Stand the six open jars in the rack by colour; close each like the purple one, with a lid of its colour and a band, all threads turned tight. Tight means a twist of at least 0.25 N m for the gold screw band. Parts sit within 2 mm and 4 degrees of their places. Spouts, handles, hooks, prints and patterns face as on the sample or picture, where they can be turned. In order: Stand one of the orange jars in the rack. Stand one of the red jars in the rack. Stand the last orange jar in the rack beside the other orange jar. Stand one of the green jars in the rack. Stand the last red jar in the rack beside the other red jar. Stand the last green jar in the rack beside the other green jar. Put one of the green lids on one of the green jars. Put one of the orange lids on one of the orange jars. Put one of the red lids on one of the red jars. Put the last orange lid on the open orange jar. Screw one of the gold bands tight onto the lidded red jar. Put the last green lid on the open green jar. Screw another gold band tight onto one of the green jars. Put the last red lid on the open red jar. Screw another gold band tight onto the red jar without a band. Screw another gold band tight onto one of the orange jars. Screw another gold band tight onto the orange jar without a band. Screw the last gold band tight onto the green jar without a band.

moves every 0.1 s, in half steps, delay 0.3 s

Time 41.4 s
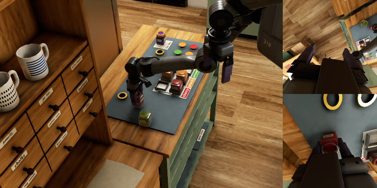C542 R474813591499600500548500588055e557740561 L548690479500600500457500590094e601588428

R579470586500494500500
R579480586500494500500
R571494577
R547518552500498500500
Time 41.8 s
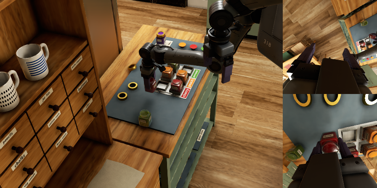C542 R492806610500600500544500590055e569743564 L548690479500600500457500590094e601588428

R518536522
R503528503
R499508502
hold
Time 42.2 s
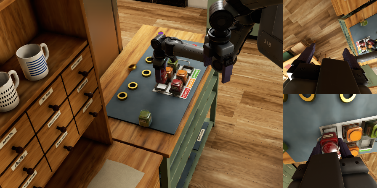C542 R503810622500600499542501591055e573744565 L548690479500600500457500590094e601588428

hold
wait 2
R500514500
R500530500
R501534498501498498500
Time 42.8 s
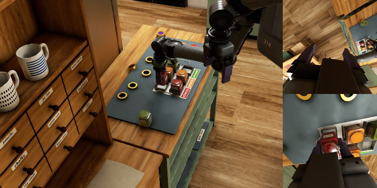C542 R503811622500600500542500591055e573743566 L548690479500600500457500590094e601588428

R498530499
R500518500
hold
R500500500
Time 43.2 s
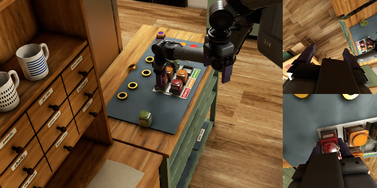C542 R503817622501600500541500591055e572743567 L548690479500600500457500590094e601588428

hold
R500502500500500500515
hold
hold
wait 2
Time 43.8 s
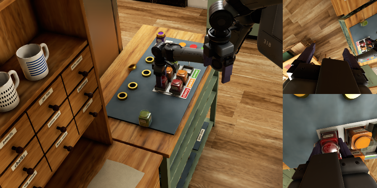C542 R503819622500600500541500591055e572743567 L548690479500600500457500590094e601588428

hold
R500494500
R500474500
R499450498
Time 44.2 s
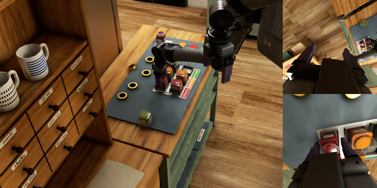C542 R503819622500600500541500591070e572743567 L548690479500600500457500590094e601588428

R495424490
R490412472
R478438439
R467476409500498500500
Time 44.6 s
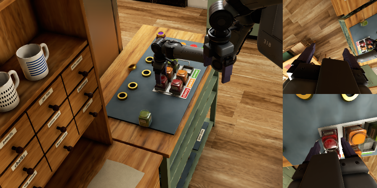C542 R502808621500600500541500591070e573744565 L548690479500600500457500590094e601588428

R462502391500496500500
R462510391
R461512392498498499500
R461512392498496499500
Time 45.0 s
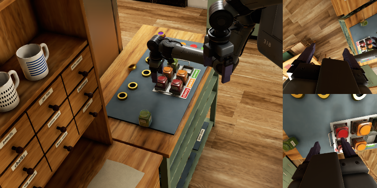C542 R496800603500600501540500592070e576745560 L548690479500600500457500590094e601588428

R459514392
R461514392500498500500
R462512395500498500500
R465512402499496502500
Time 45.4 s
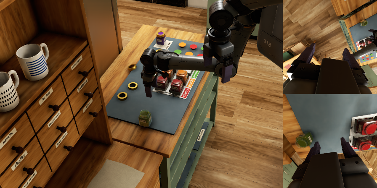C542 R487803579500600500538500593070e574745556 L548690479500600500457500590094e601588428

R474514427
R485516454
R492510479
hold
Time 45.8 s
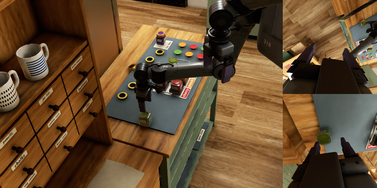C542 R480806558500600501536499593070e570744553 L548690479500600500457500590094e601588428

hold
hold
hold
R499530502
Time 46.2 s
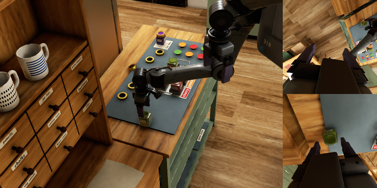C542 R479808555500600500536500593070e569744552 L548690479500600500457500590094e601588428

R499556502
R502558501
R500544500
R500526500500500500500
hold
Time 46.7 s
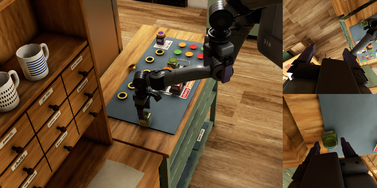C542 R479815556500600500536500593070e567743551 L548690479500600500457500590094e601588428

hold
hold
R500500500500500500474
hold
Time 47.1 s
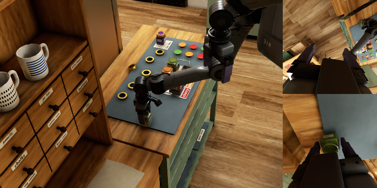C542 R479820556500600500536500593070e566743551 L548690479500600500457500590094e601588428

hold
hold
hold
hold
R500494500
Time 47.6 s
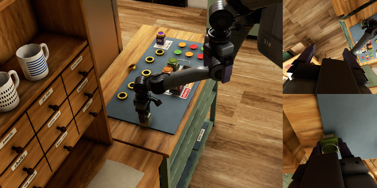C542 R479820556500600500536500593056e566743551 L548690479500600500457500590094e601588428

R500474500
R499448502
R505418512
R515404525
R533424556
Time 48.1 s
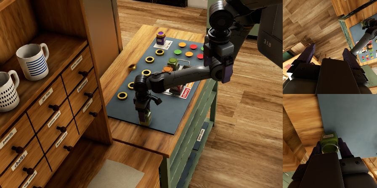C542 R479814556500600500536500593055e568744551 L548690479500600500457500590094e601588428

R553456582
R565480599500502500500
R565490603500504500500
R563492602
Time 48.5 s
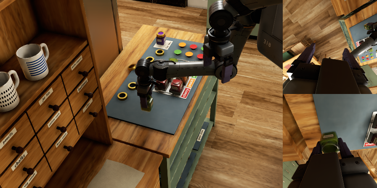C542 R486799567500600500536500593055e576745554 L548690479500600500457500590094e601588428

R563492602
R565492603
R563492602501502498500
R563492602
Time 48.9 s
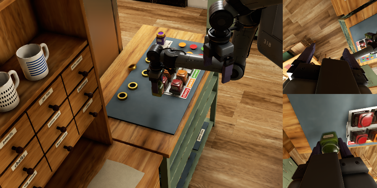C542 R501797590500600500538500593055e584746554 L548690479500600500457500590094e601588428

R563492602502502501500
R563492602
R562492602500502500500
R562492602
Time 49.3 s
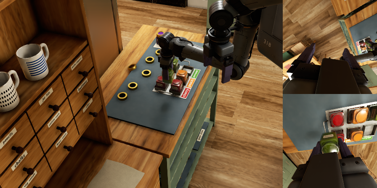C542 R515795613500600500539500592055e585746555 L548690479500600500457500590094e601588428

R563492602501502498500
R563496602
R560506599502502501500
R546540576
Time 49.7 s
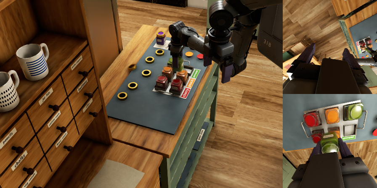C542 R530794635500600499540501592055e582745562 L548690479500600500457500590094e601588428

R530574546
R515578521
R504558507
R498528501
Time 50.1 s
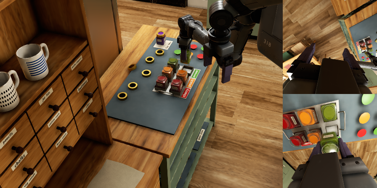C542 R540803652500600500541500591055e580744571 L548690479500600500457500590094e601588428

R498508499
hold
hold
R500508500
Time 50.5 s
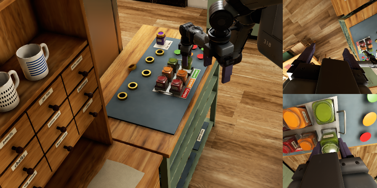C542 R541811653500600500541500591055e580743572 L548690479500600500457500590094e601588428

R500520500
R500524500
R500522500498502499500
R500520500
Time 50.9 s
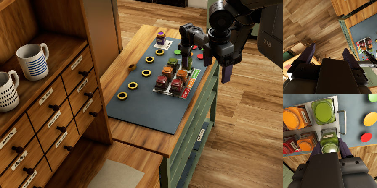C542 R541814653500600500541500591055e580743573 L548690479500600500457500590094e601588428

R498518499501500498500
R500510500
hold
hold
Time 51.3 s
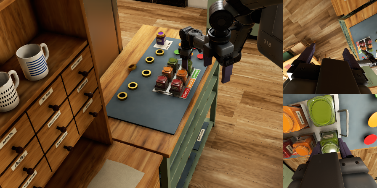C542 R541819653501600499541500591055e580743574 L548690479500600500457500590094e601588428

hold
R500502500500500500515
hold
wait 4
R500486500
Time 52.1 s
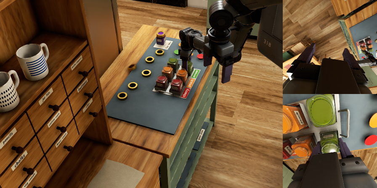C542 R541819653501600500541500591060e580743574 L548690479500600500457500590094e601588428

R499462502
R505438504
R516416509
R539436522
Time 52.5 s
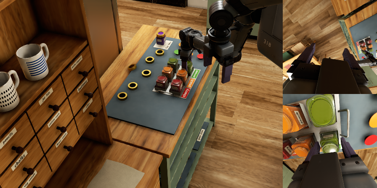C542 R541817653501600500541500591070e580743574 L548690479500600500457500590094e601588428

R569486541
R589528552
R593544553
R589546552
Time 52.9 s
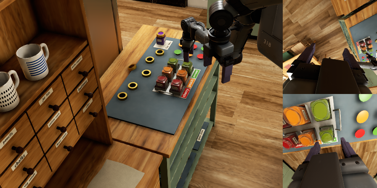C542 R547803657501600500541500591070e582743574 L548690479500600500457500590094e601588428

R588546549502500501500
R575540541
R555528531
R530516519
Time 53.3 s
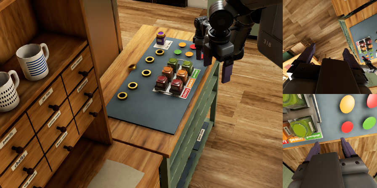C542 R568813668501600499541500591070e587740583 L548690479500600500457500590094e601588428

R512506508
R502502499500500500500
hold
hold
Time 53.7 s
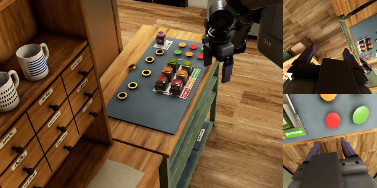C542 R578818674500600500541500591070e589738588 L548690479500600500457500590094e601588428

B497497501
R500500500 B489489505
B479478510
B470469514
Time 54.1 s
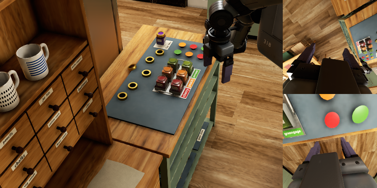C542 R578819674500600500541500591070e589738589 L548690479500600500457500590094e601588428

B464463517
B462461518
B465464516
B471471513
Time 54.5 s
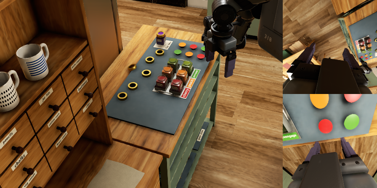C542 R577819686500600500538500592070e591738604 L553690490500600500454500589094e610588444

B481481509
hold
hold
hold
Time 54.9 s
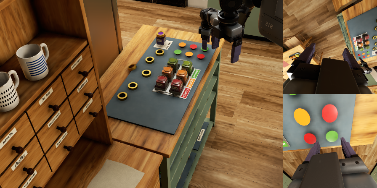C542 R575818704500600500534500594070e593738620 L561690507500600500450500586094e618588461

hold
hold
hold
R500518500
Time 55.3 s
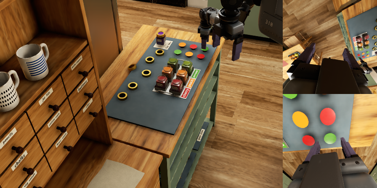C542 R575819704500600500534500594070e593738620 L561690507500600500449500586094e618588461

R500534500
R498534499
R498526499
R500514500
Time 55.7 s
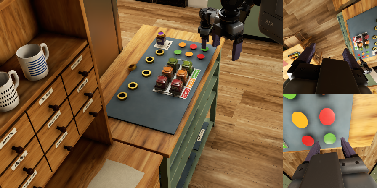C542 R575821704500600500534500594070e593737621 L561690507500600500449500586094e618588461

hold
hold
hold
R500502500500500500465
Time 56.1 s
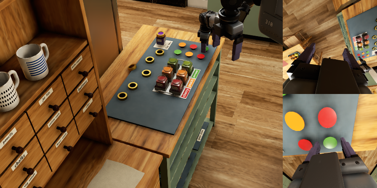C542 R574826704500600500533500594070e592737623 L561690507500600500449500586094e618588461

hold
hold
hold
hold
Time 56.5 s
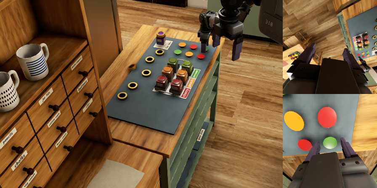C542 R574826704500600500533500594070e592737623 L561690507500600500449500586094e618588461

hold
hold
hold
R499496498
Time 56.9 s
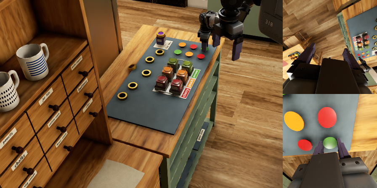C542 R574826704500600500533500594045e592737623 L561690507500600500449500586094e618588461

R493484489
R484474476
R467468450
R453464428
R446464415
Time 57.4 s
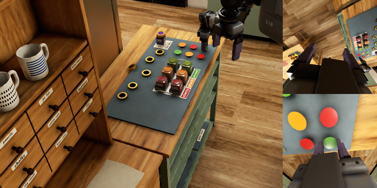C542 R573823702500600500534500594045e593739619 L561690507500600500449500586094e618588461

R444464415
R444464415
R445464413
R445462413
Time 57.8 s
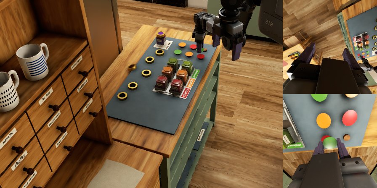C542 R561815684500600500534500594045e592744601 L561690507500600500449500586094e618588461

R444464415
R445466417
R451472425
R467496449
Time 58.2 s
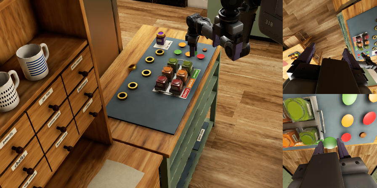C542 R549806665500600500533500594045e594746587 L561690507500600500449500586094e618588461

R483518474
R495518490
hold
hold
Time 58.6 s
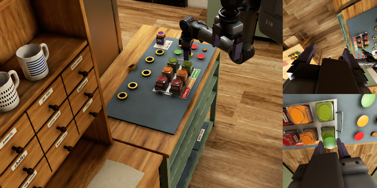C542 R541805653501600500534500594045e597746582 L561690507500600500449500586094e618588461

hold
R498510499
R498520499
R500520500
R500514500
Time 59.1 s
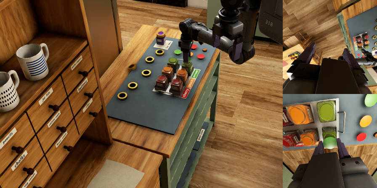C542 R541806653500600500534500594045e597746582 L561690507500600500449500586094e618588461

R500508500
hold
hold
hold
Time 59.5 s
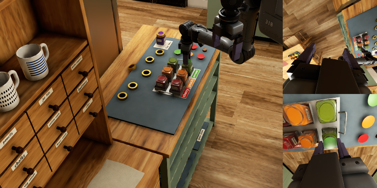C542 R541810653500600500534500594045e597746582 L561690507500600500449500586094e618588461

R500500500500500500525
hold
hold
hold
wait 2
